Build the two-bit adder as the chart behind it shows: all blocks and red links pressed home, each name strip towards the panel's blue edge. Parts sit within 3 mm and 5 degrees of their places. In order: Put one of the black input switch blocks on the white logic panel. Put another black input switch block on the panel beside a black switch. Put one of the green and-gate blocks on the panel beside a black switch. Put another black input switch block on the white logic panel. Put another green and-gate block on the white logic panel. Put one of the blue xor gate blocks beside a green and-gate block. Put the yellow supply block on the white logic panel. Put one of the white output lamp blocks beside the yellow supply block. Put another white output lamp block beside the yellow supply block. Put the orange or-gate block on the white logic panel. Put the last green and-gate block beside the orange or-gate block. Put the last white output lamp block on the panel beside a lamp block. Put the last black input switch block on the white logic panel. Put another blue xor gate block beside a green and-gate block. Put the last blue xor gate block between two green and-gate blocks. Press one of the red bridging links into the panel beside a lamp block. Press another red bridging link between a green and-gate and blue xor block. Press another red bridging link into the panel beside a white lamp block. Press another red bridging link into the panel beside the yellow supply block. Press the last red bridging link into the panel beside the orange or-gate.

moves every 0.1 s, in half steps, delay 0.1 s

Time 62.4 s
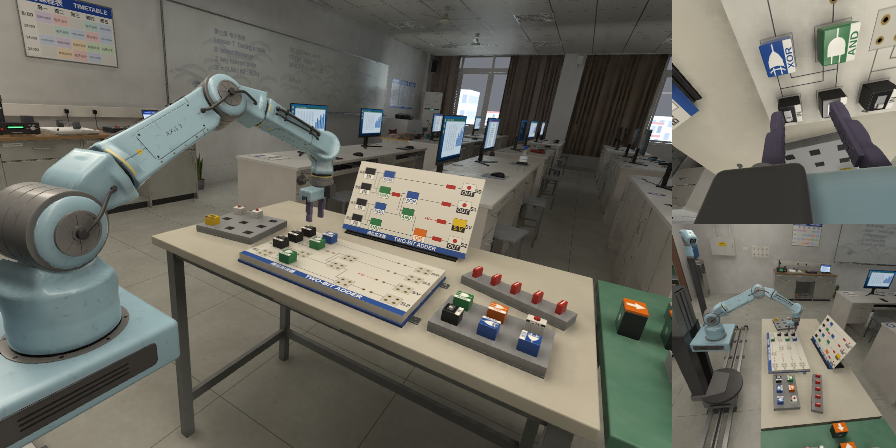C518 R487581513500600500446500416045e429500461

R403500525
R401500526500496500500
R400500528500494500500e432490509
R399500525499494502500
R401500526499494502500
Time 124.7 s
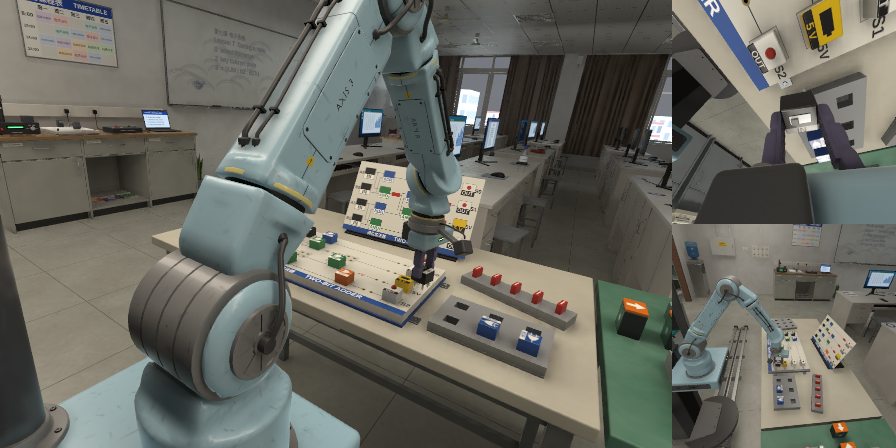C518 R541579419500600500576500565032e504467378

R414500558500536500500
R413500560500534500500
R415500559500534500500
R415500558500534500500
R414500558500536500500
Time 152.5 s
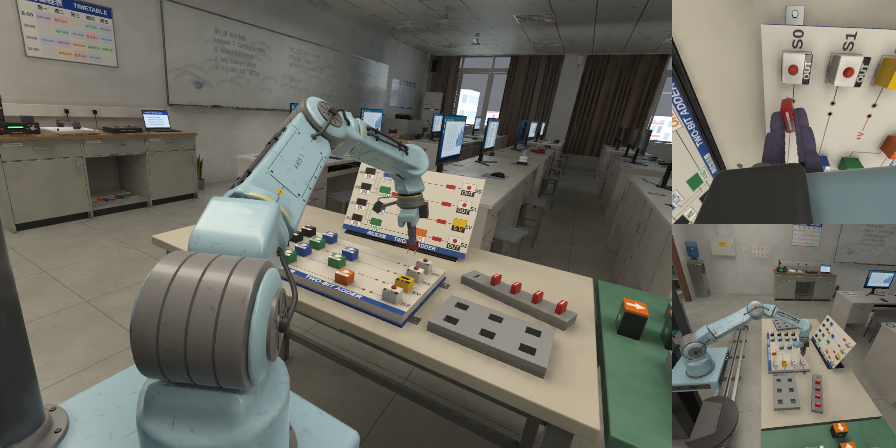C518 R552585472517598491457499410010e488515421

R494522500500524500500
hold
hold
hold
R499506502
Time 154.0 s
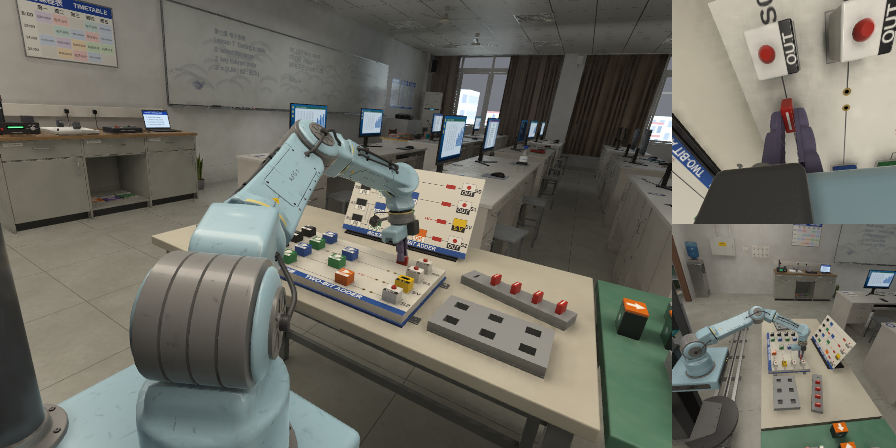C518 R551594473516598489444500417010e487522423

hold
hold
hold
R500494500500500500515
hold
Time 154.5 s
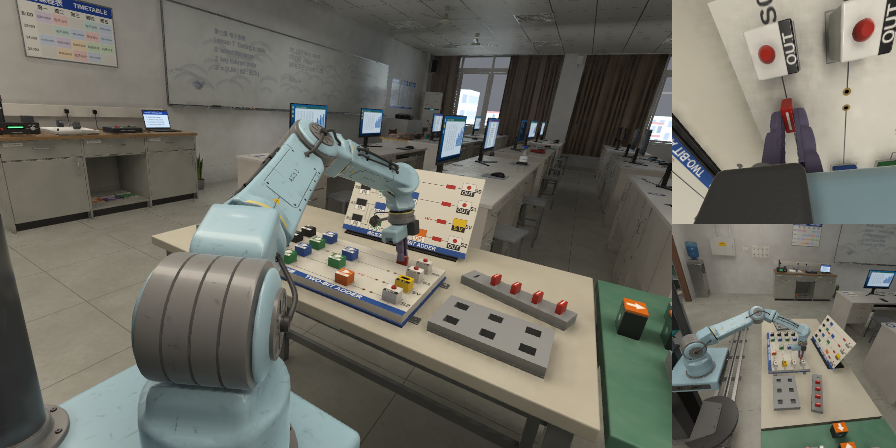C518 R551594473516598489444500417010e487522423

hold
hold
R500488500
R501466503
R518448497500490500500
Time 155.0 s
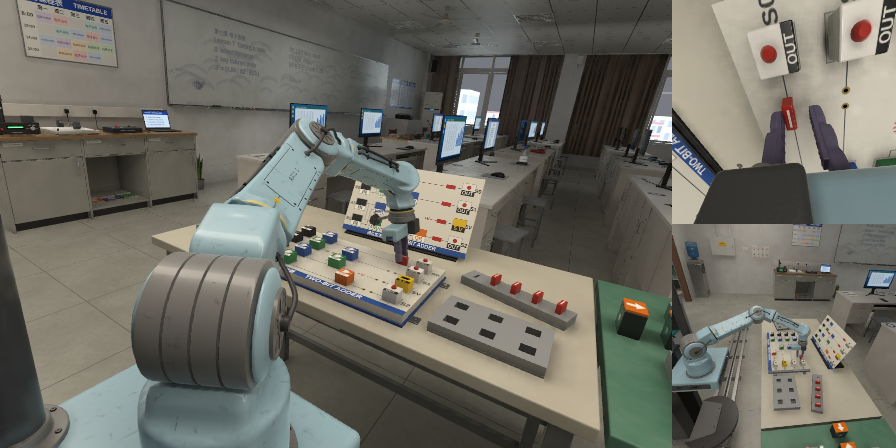C518 R551592473516598489444500417025e487520422

R549446485500474500500
R576456473500458500500
R592474469500446500500
R597490467500440500500
R598498465500438500500
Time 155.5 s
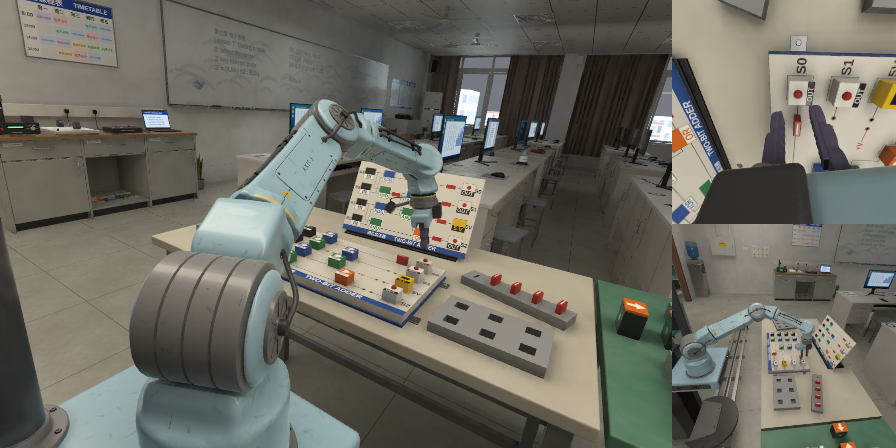C518 R568581467519598495476500403025e501511416

R598498465500438500500
R598502465500438500500
R595508466500438500500
R590514469500438500500
R569524474500444500500
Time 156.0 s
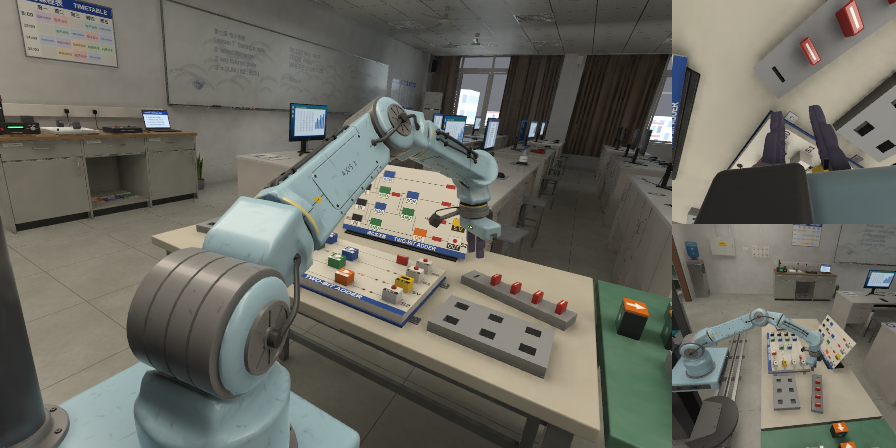C518 R595582458517598506535500406025e525512406

R543530485500452500500e542524482
R521524494501466498500e521516492
R506512500
R500502500500498500500
hold
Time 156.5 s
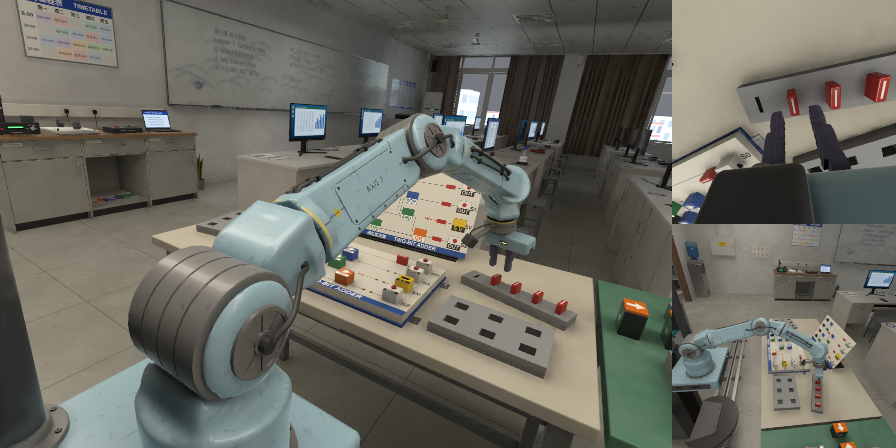C518 R603587455515598511562500421025e531515403

hold
R501520498
R501538498
R500540500
R501530498500500500474
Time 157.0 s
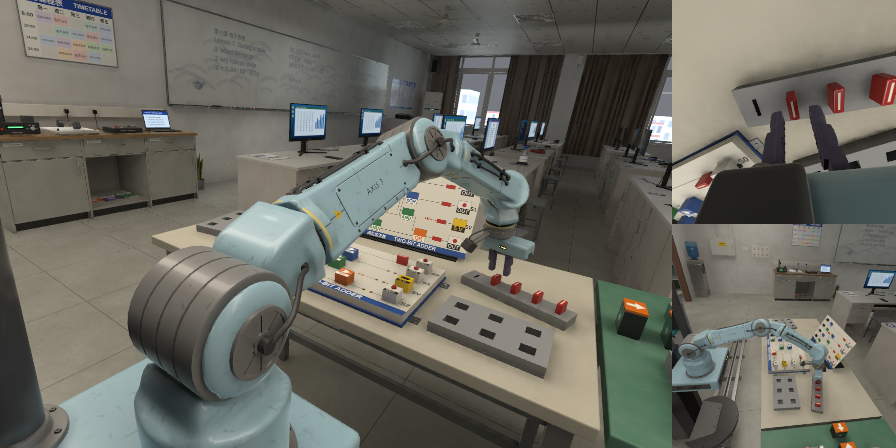C518 R603592455515598511561500421025e532518404

R503518497
R506508496
hold
hold
hold
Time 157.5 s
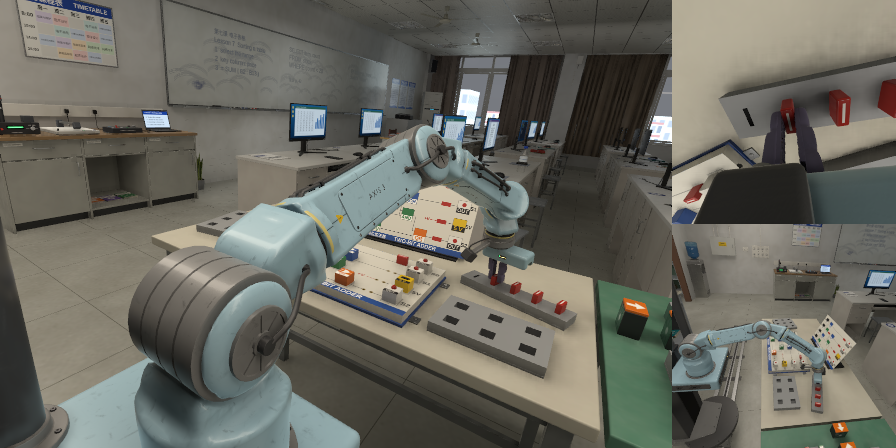C518 R604596454515598511561500421011e533520403

hold
hold
R500478500
R496452501
R477434507500506500500
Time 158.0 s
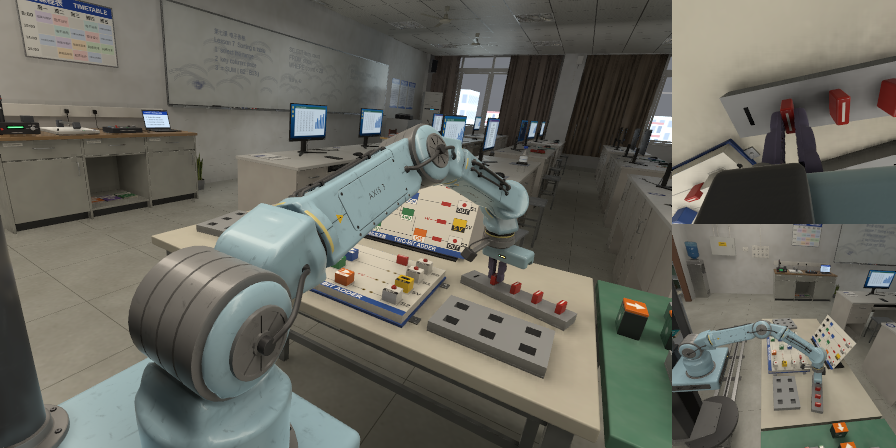C518 R604592454515598511561500421010e532517403

R453432514500512500500
R427448522500522500500
R412470526500530500500
R406488530500532500500
R403496531499534502500
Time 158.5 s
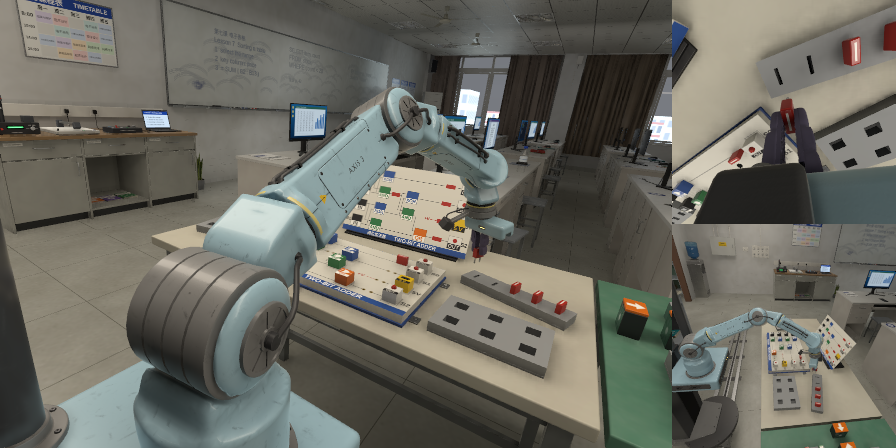C518 R587579459517598509546500411010e514504408

R401498531499534502500
R401500531500534500500e410496529
R401500531500534500500e412502526
R399502532500534500500
R402502529499532502500
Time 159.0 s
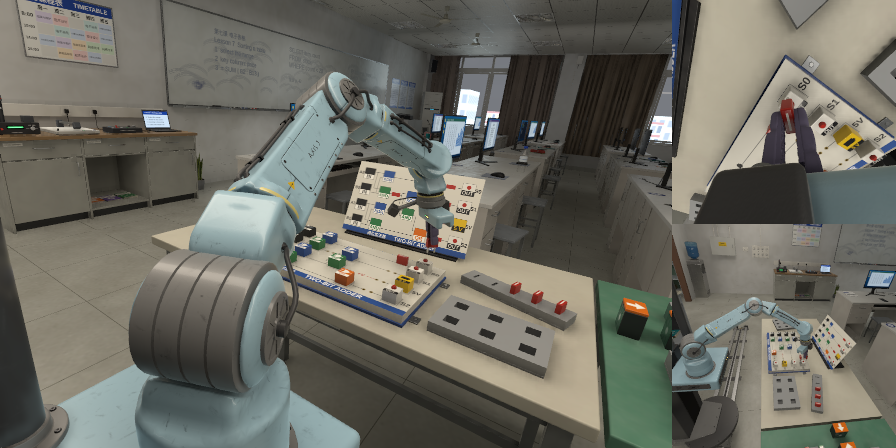C518 R560579468519598503515500401010e491502415

R401500531499532502500
R401502531498534499500
R400500530500534500500
R404500529500534500500
R406502530500534500500
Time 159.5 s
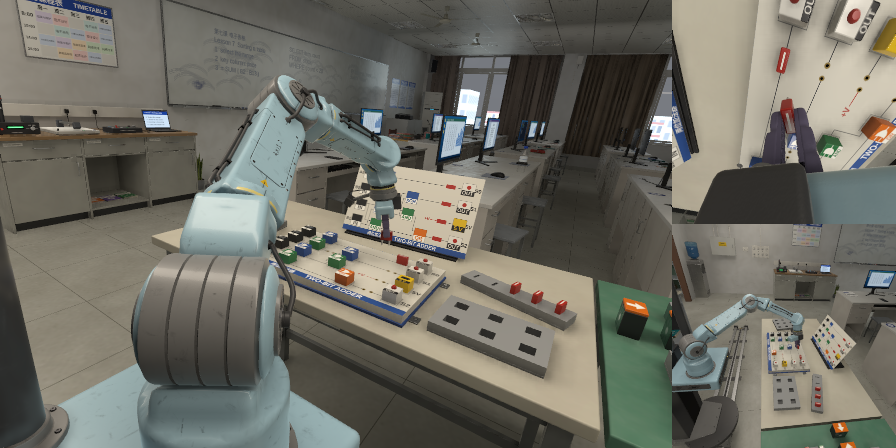C518 R533579476519598497483500402010e471506418

R401506533500532500500
R402512529500532500500
R411524528500534500500
R425538524499532502500e462550513
R453542516499524502500
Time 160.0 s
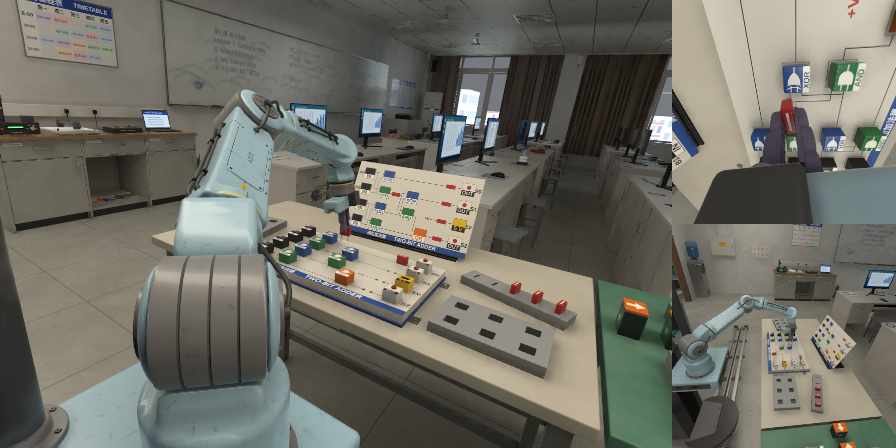C518 R507583484518598491452500412010e458516421

R479538508502514501500
R496522501502506501500
R498506499500502500500
hold
hold
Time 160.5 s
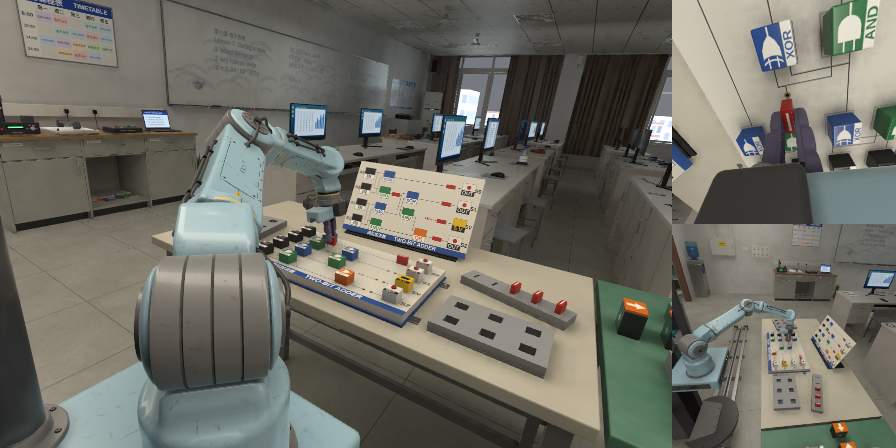C518 R503589486516598489444500417010e456520422

R502506501
R502512501
R502516501
R502520501
R502524501
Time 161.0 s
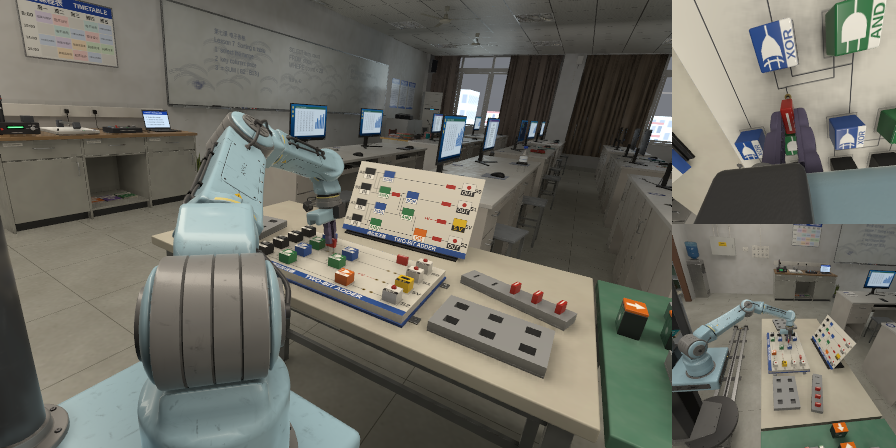C518 R503592486516598489444500417010e457522422

R500526500
R500522500
R500520500
R500510500
R500498500
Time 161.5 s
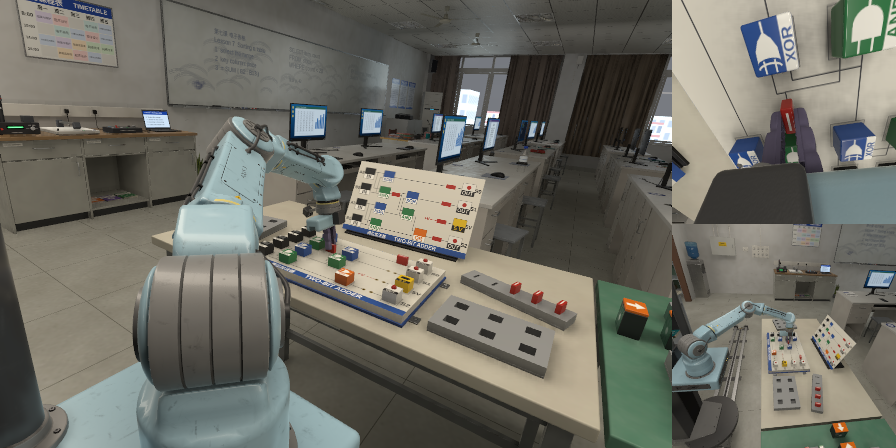C518 R503595486516598489444500417010e457523423

R500496500
hold
hold
R502494501500500500515
hold
R500496500
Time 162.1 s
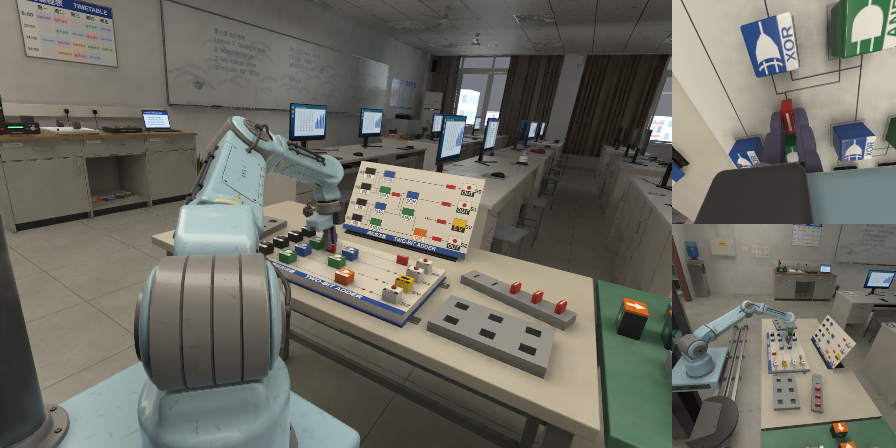C518 R503594486516598489444500417014e457522423

hold
hold
hold
R500488500
R501464503
R520446496500496500500
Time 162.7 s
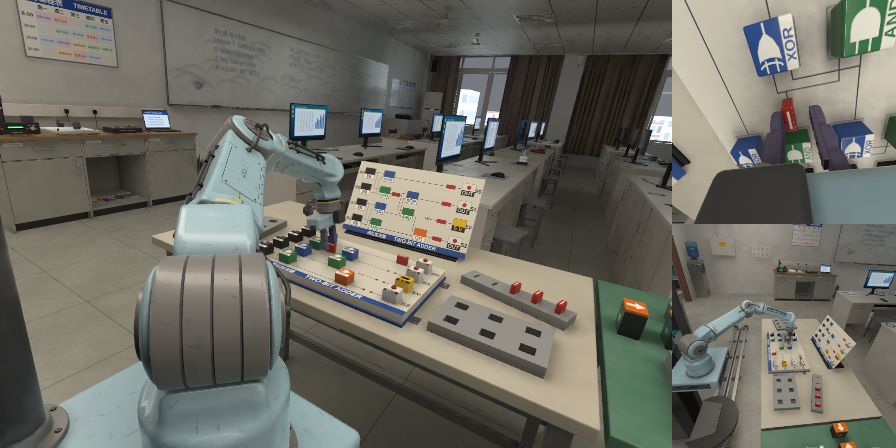C518 R503592486516598489444500417025e457520422

R552444483500492500500
R576456473500484500500
R590474464500474500500
R599490463500468500500
R601496462500468500500e552474494
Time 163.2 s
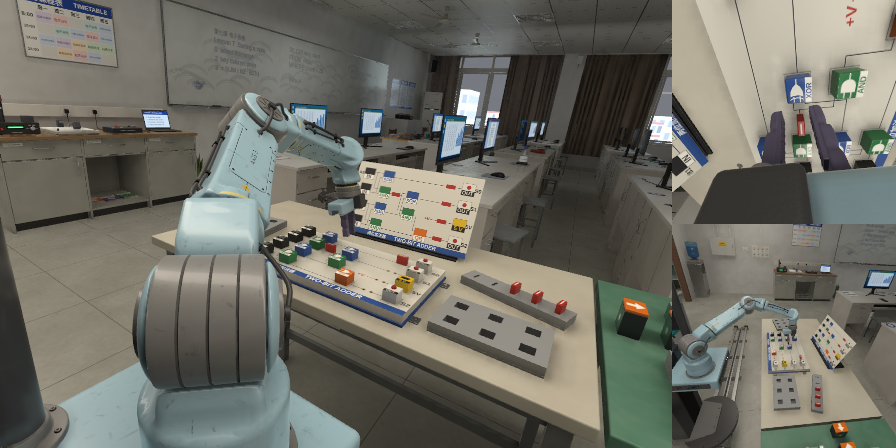C518 R521581480517598492458500409025e467509419

R600498464498466499500e554482495
R599500463498466499500
R601500462500466500500
R601500462500466500500
R599498463501466498500
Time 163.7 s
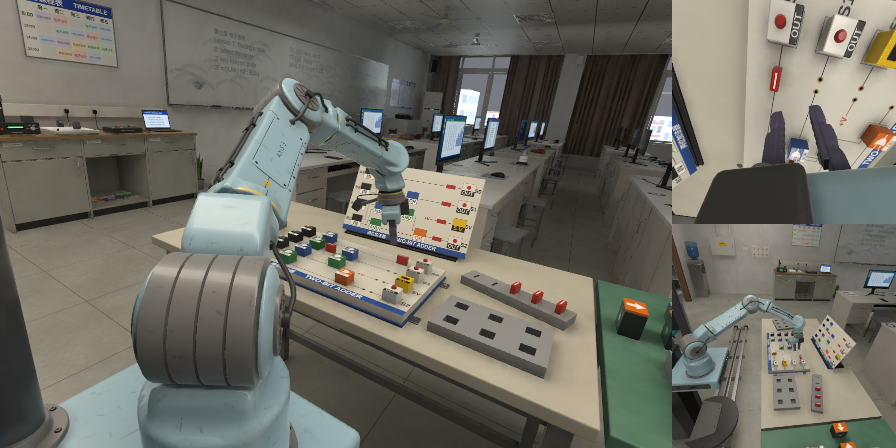C518 R548581469518598498489500401025e485504416

R599500463501468498500
R599500463500468500500
R599500463500466500500
R599498463500466500500
R599498463500466500500
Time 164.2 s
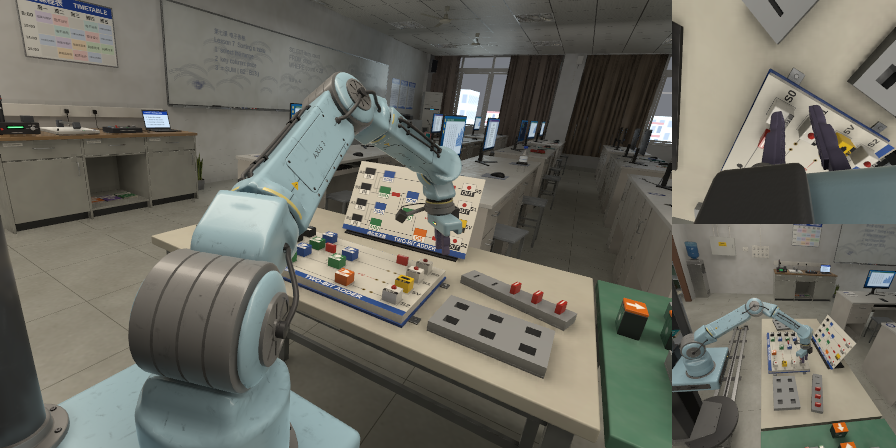C518 R575581459518598504521500402025e507502410

R601502462500466500500
R599502463500468500500e581522470
R596508464500468500500e580532469
R589516466501468498500
R573524471501472498500
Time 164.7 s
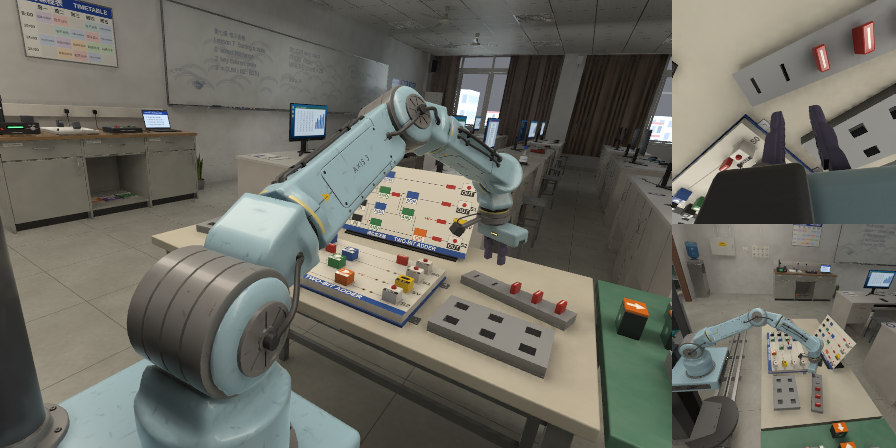C518 R602582448516598509550500414025e530509401

R546528481502480501500
R521524494502488501500
R507512498
hold
hold
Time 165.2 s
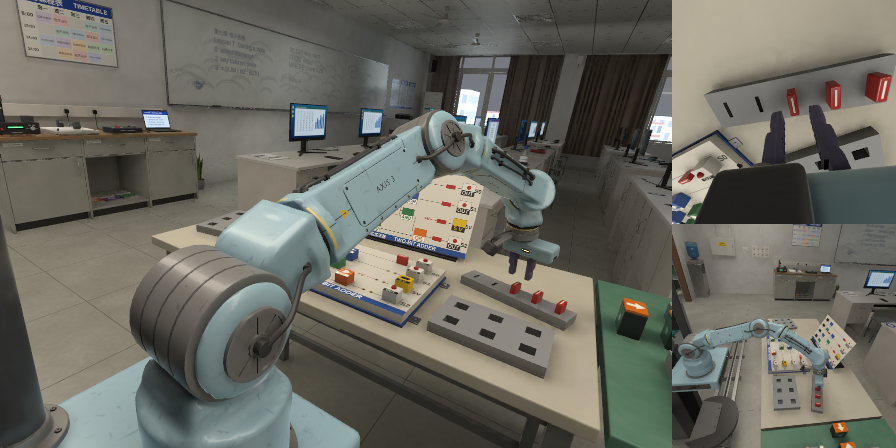C518 R611587445514598512562500421025e536513398

hold
R502518501
R502534501
R502538501
R501530498498500499474
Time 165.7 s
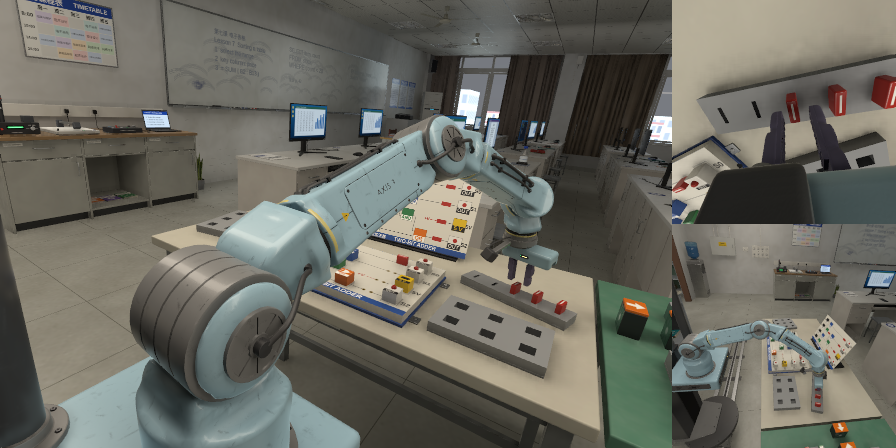C518 R611593445514598512562500421025e537516398

R503518497
R503508497
R503502497
hold
hold
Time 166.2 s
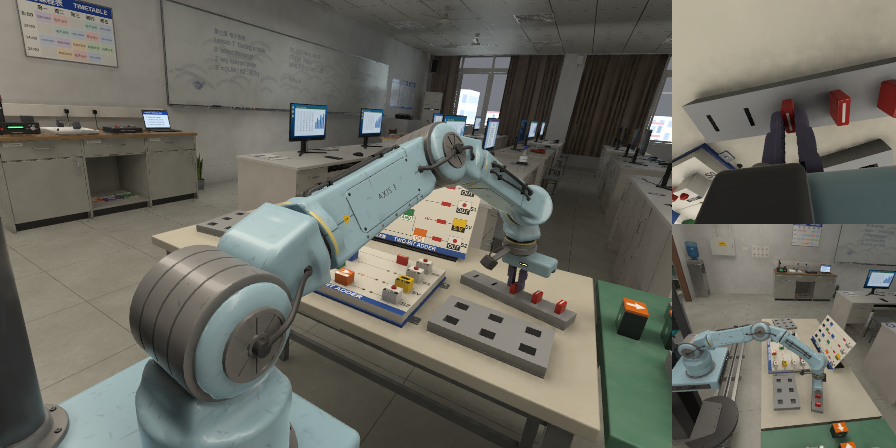C518 R611595444515598511562500421010e538518399

hold
R500478500
R496454501500502500500
R476434503500512500500
R455432510500522500500
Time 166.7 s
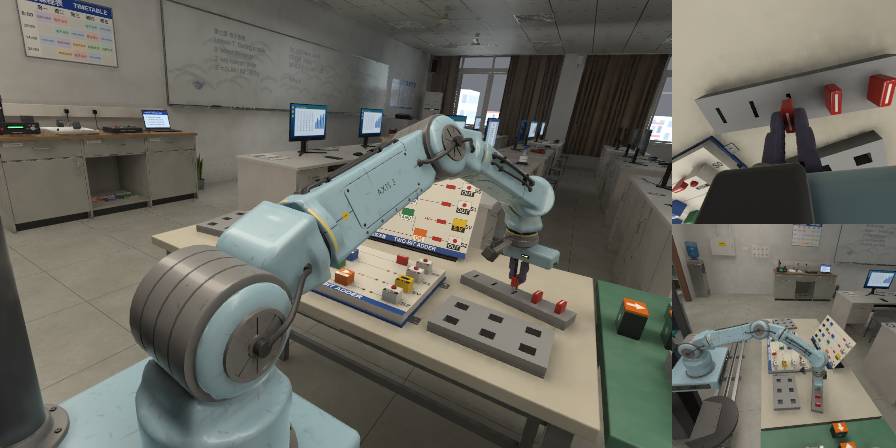C518 R610587444515598511558500419010e535512398

R429446517500534500500
R412466519500542500500
R401484520500546500500e403464538
R400494522499546502500
R400500522499546502500
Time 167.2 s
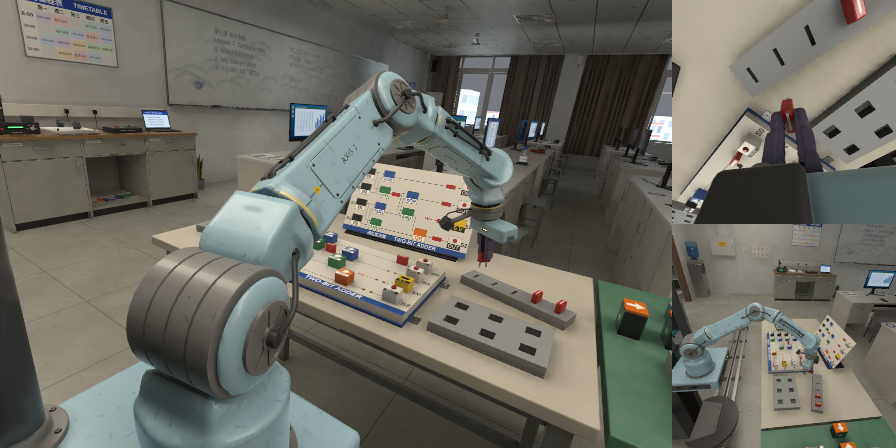C518 R586578450518598505524500403010e512500406

R401502520500548500500
R398502521500548500500
R398502523500546500500
R400506522499546502500
R403512521499546502500
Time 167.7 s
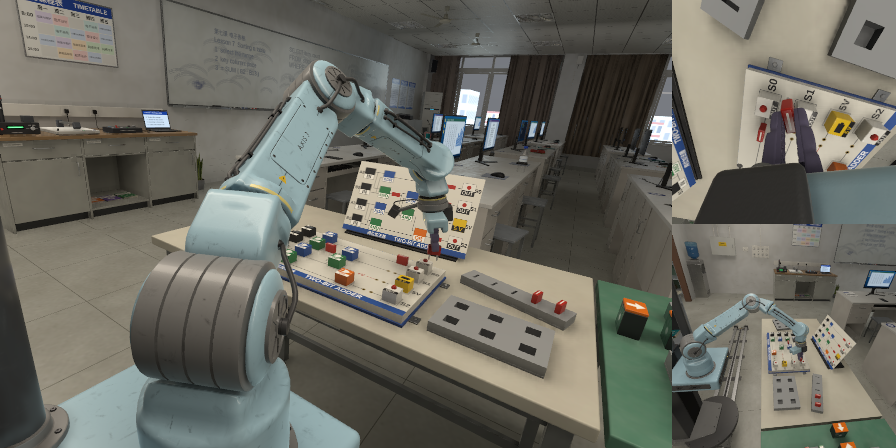C518 R559579456519598496480500402010e488499413

R410526519500546500500e420530524
R424538515500544500500
R452544512500538500500
R479538506500526500500
R493522502499514502500
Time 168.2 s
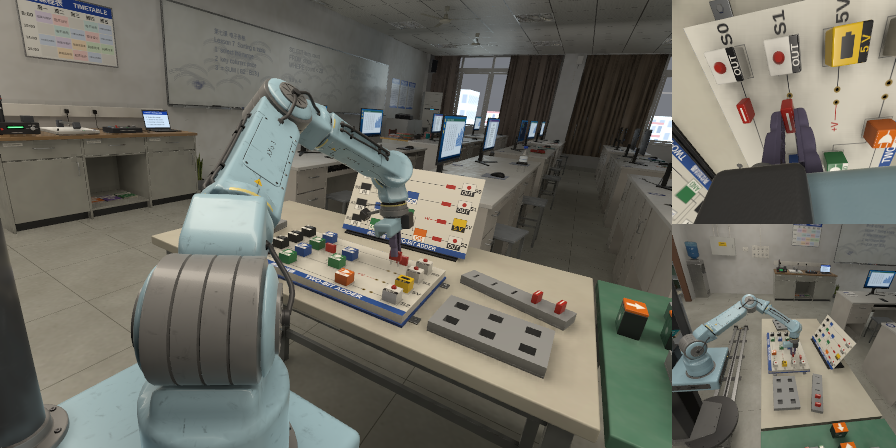C518 R542588459517598490446500416010e473507419

hold
hold
R500500500
R500502500
R500506500
R499510502501500498500
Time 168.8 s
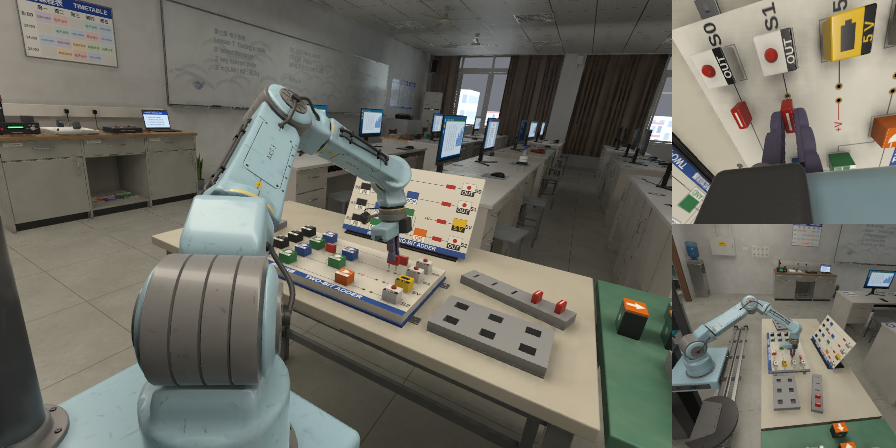C518 R542589459516598489444500417010e474508419

R499516502
R500520500
R501524498
R500524500
R500522500
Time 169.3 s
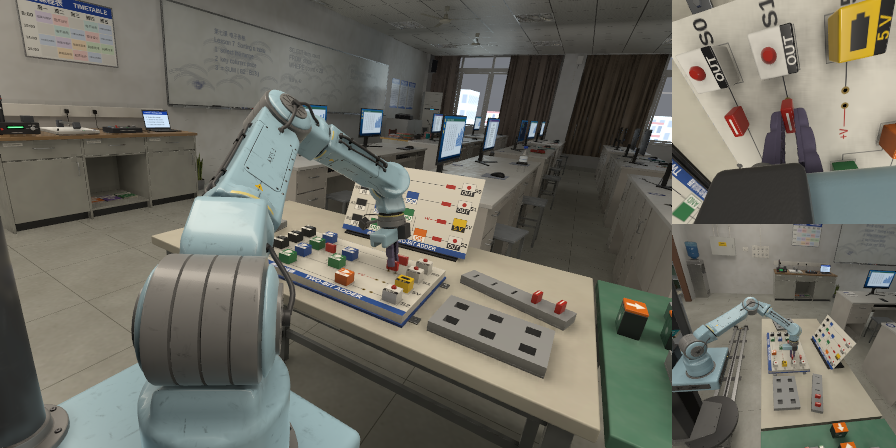C518 R542594460517598489444500417010e474511420

R500520500
R500510500
R500498500
R500496500
hold
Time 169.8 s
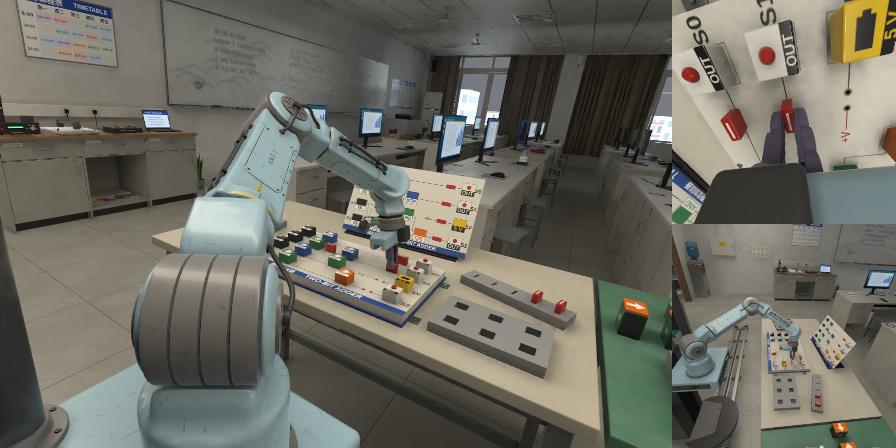C518 R542594460516598489444500417010e474511420

hold
R500496500500500500515
hold
hold
hold
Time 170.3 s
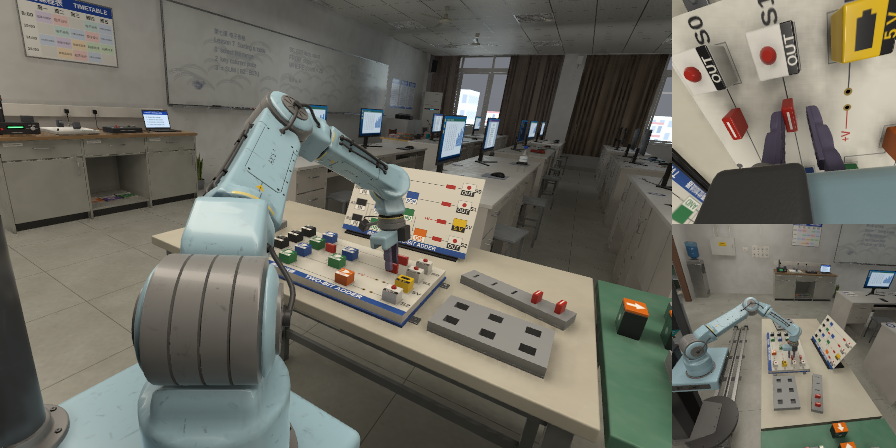C518 R542594460516598490444500417025e474511420

R500486500
R501462503
R520446498500494500500
R551446485500484500500
R580458476500472500500
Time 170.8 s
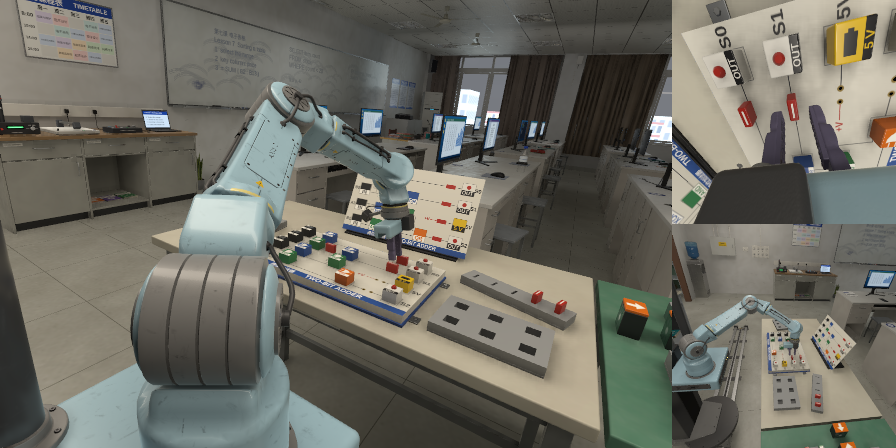C518 R547584459517598490449500414025e478505418

R594476470500462500500
R601490468500454500500
R601496468500454500500
R602498466500454500500e583496479
R601500468500454500500
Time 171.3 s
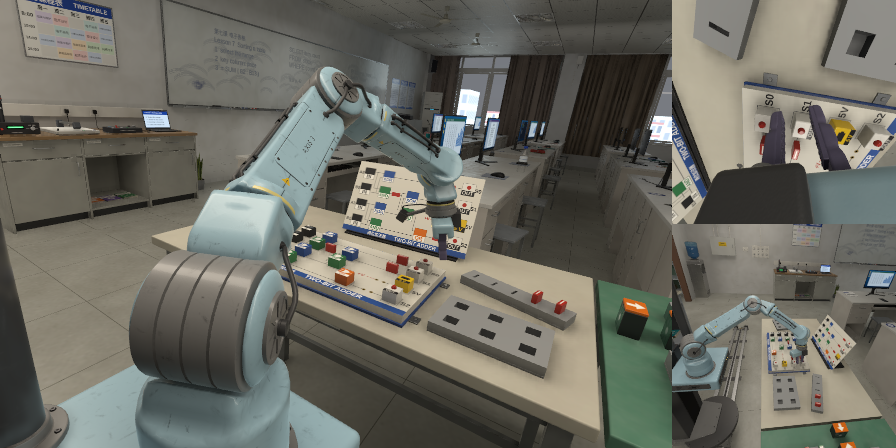C518 R574581450518598498487500401025e500500412

R601500468501454498500
R602500466501454498500
R601500468500452500500
R599502469500454500500
R597508469500454500500
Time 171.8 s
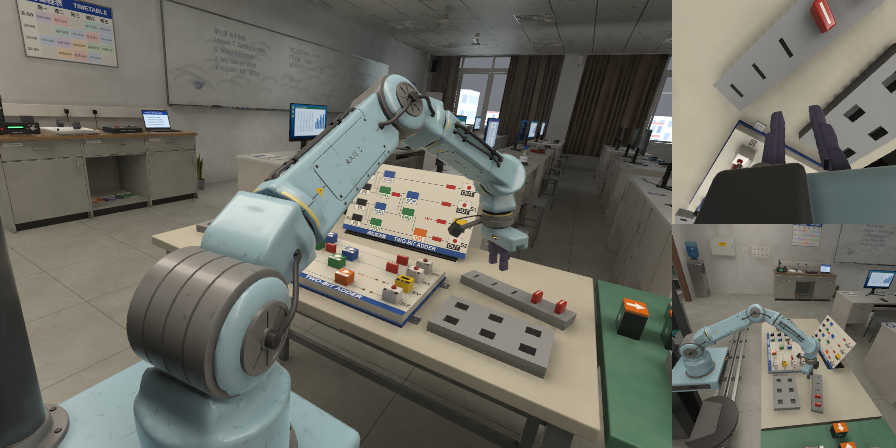C518 R602581441517598506531500405025e525503401

R592516469501454498500
R575524476501458498500
R547530486500468500500
R521526494500480500500
R507512498
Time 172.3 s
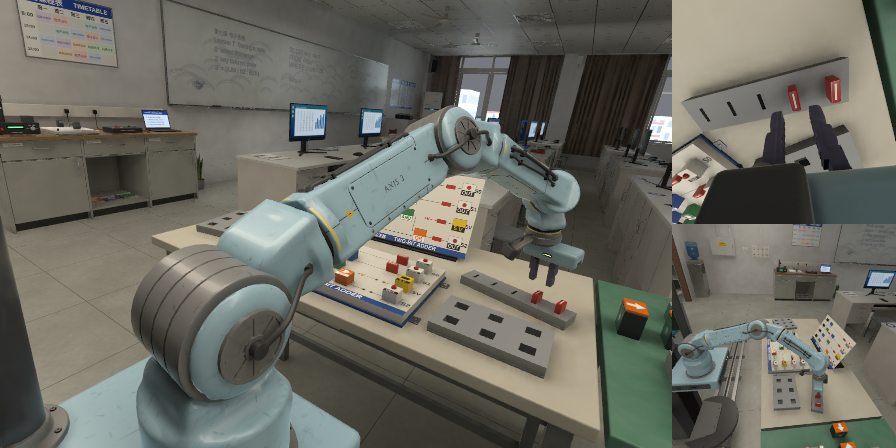C518 R618587435514598511561500420025e542513393

R500502500500498500500
R500500500500500500500
hold
R500510500
R499528502
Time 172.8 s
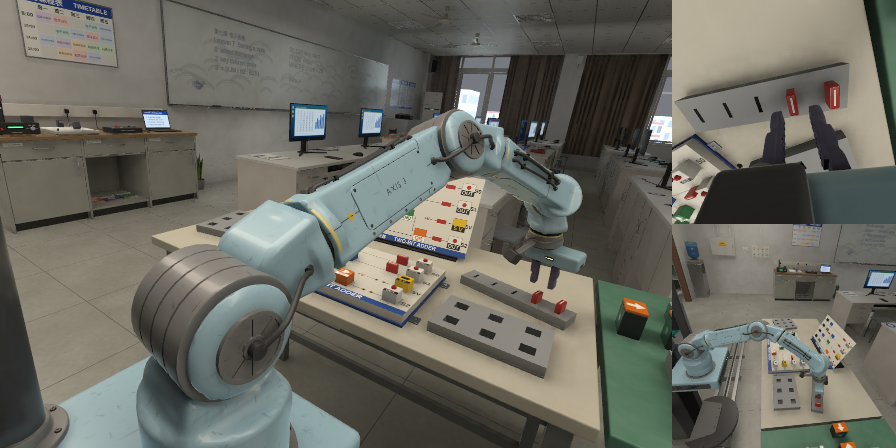C518 R618588435515598511561500421025e542513393

R501540503
R502536501
R501524496500500500474
R504510495
hold
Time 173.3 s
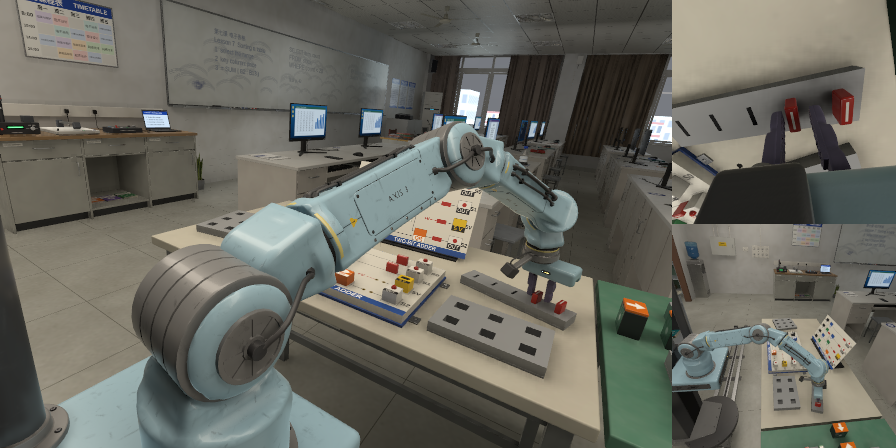C518 R619595435515598511561500421018e543517393

hold
R500500500
hold
hold
hold
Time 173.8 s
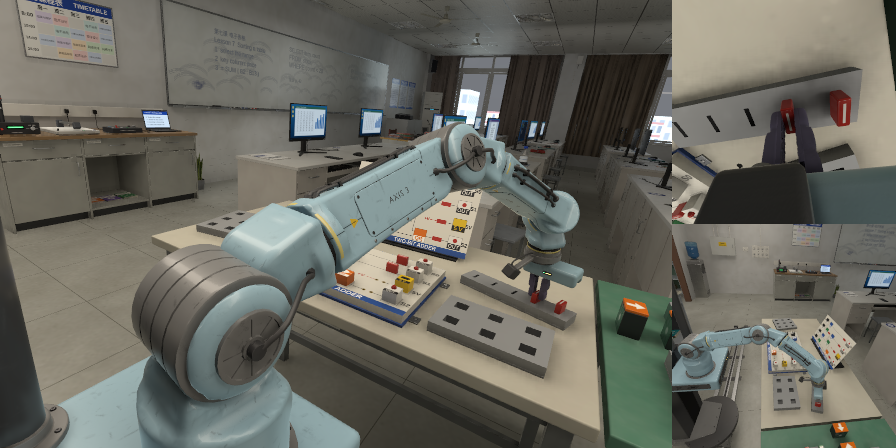C518 R619595435515598511561500421010e543517393

hold
R500480500
R496458501
R480438502500506500500
R461432504500514500500
R436444508500524500500e432436522
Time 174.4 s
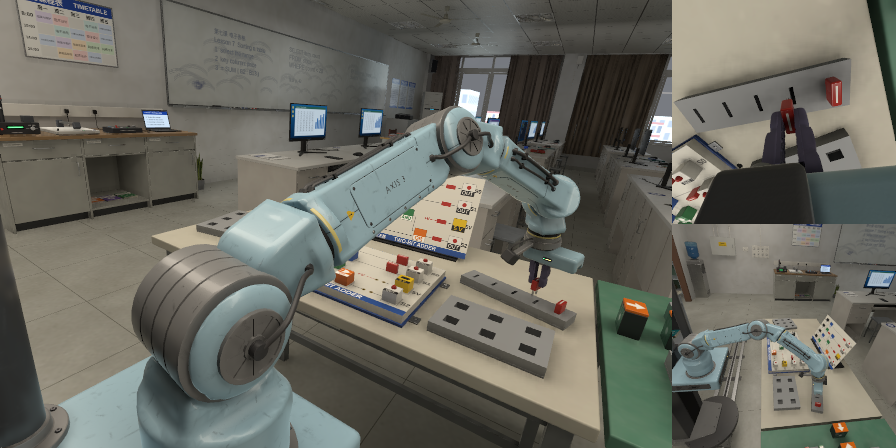C518 R615584435515598511557500418010e538508393

R417464510500532500500
R408484512497536501500
R406492511499538502500
R405500513500538500500
R403502512498538499500
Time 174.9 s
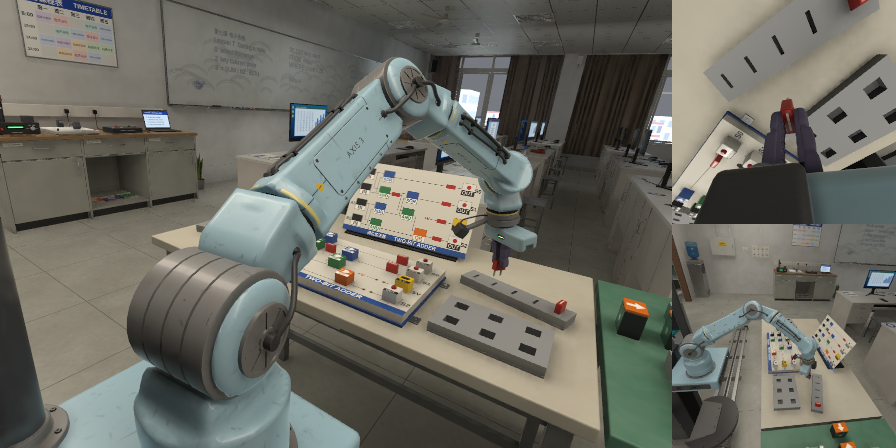C518 R591579438518598506527500404010e515495401

R403500512498538499500
R405502513499538502500
R403502512499536502500
R403502512500536500500e408496522
R403500512500538500500
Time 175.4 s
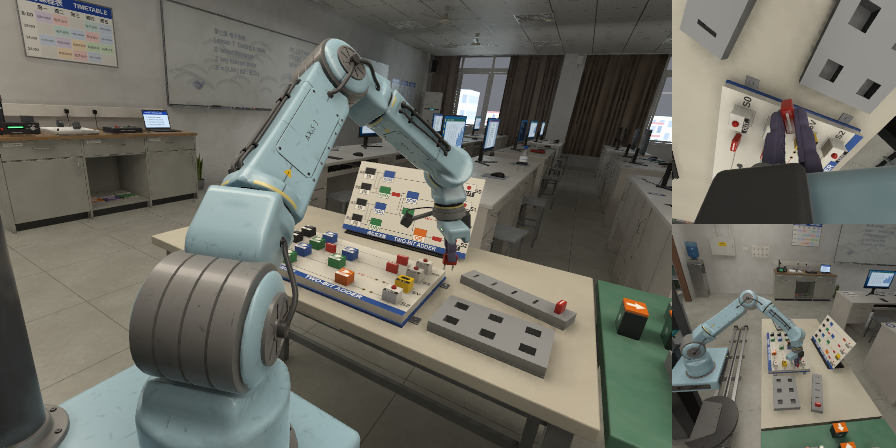C518 R564579442519598499492500400010e491491408

R403502514500538500500
R405508513498536499500
R408514512497536501500
R417528510499538502500
R430538508500536500500
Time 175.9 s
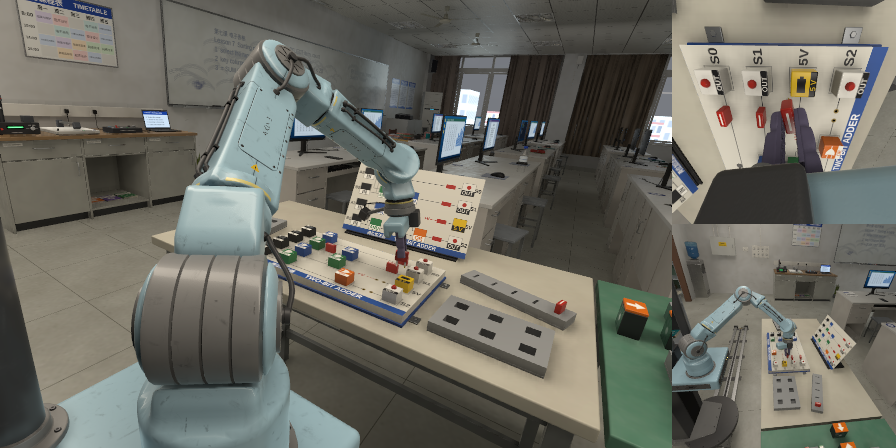C518 R539582446517598491457500410010e469494411

R456540506500528500500
R480536502500518500500
R496522501
R499506502500502500500
R500498500
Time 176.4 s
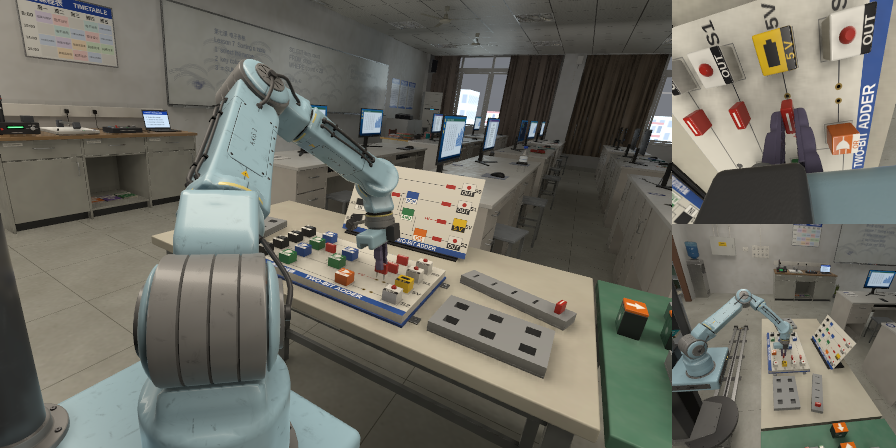C518 R533589446517598489444500417010e464499414

hold
R500500500
R502504501502500501500
R502510501
R500514500
R500518500
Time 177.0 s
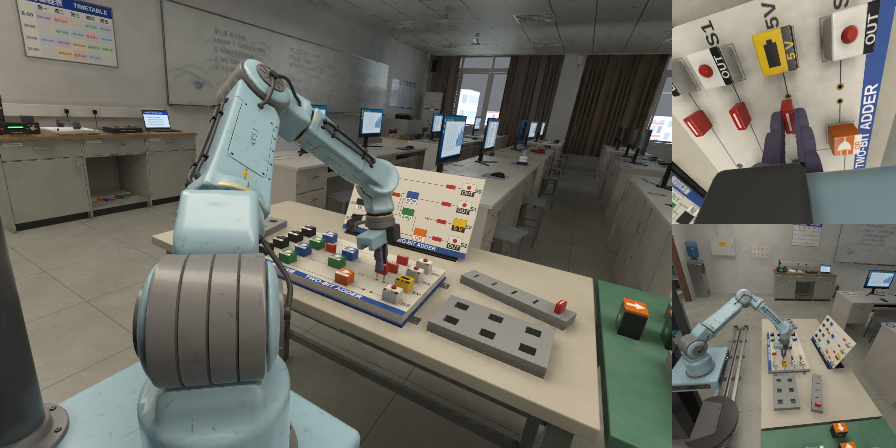C518 R533590446516598489444500417010e464500415

R500524500501500498500
R500528500
R500524500
R500518500
R499508502
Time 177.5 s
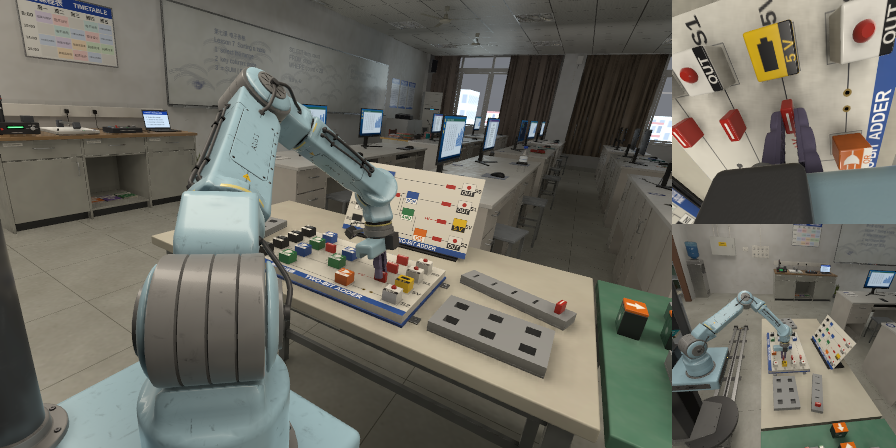C518 R533594446517598489444501417010e464502416

R499496502
R500494500
Re496500499
hold
hold
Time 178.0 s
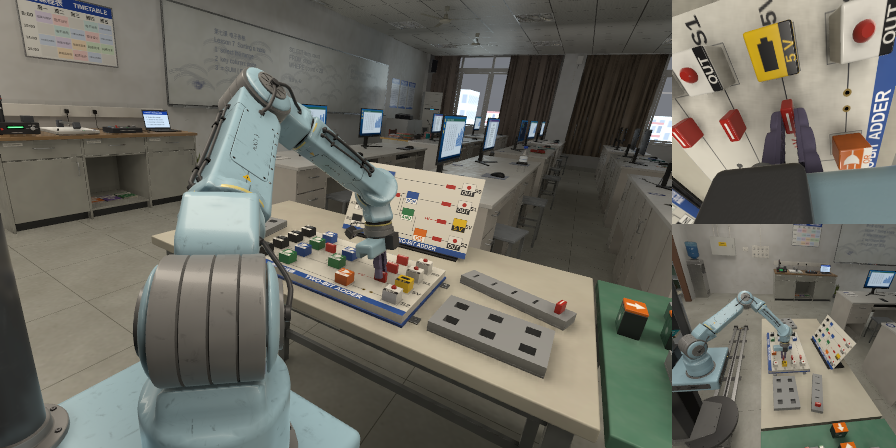C518 R533594446517598489444500417010e464503416

R500494500502500501515
hold
hold
hold
R498498499
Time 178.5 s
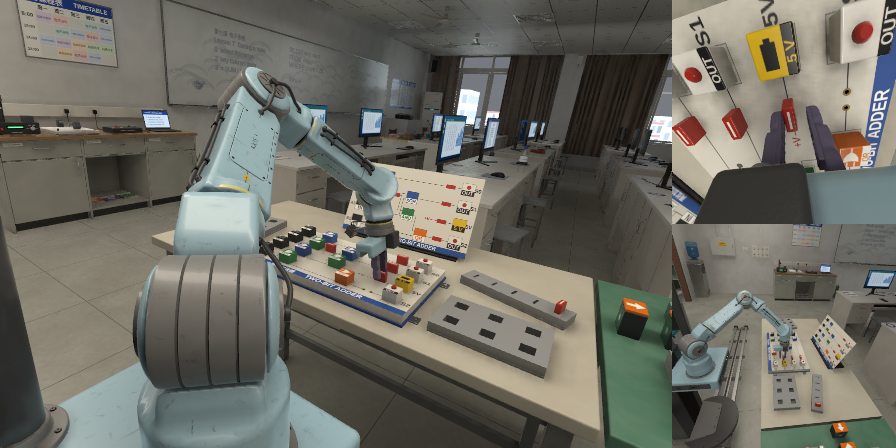C518 R533594446517598490444501417025e464502416

R499480502
R506458502
R531446495500494500500
R558448490500486500500
R580464482500476500500
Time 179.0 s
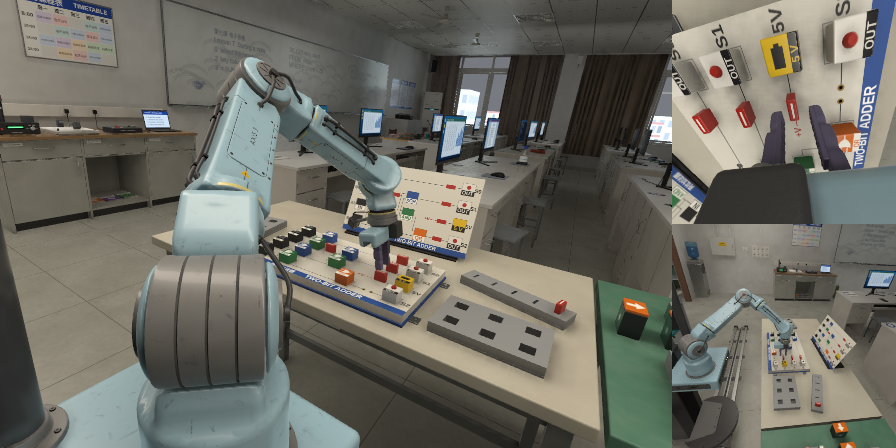C518 R538585446517598490447501415025e469496413

R591480479498468499500
R597494479498464499500
R597498479500464500500
R598498477500462500500
R596500477500462500500e583500483
